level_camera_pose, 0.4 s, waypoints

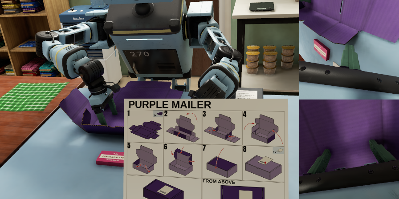R -226 679 1151, 18 98 -5, -26 0 -97, 95. L 5 651 962, -62 77 17, 75 64 -17, 0. Base. Camera 695, -5 47 88, 99 10 0
R444670538518598495474500403095 L501663491438577517575564483000 B500500500

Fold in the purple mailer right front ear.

R444673538518598496474501403096 L493665491438577516574564481000
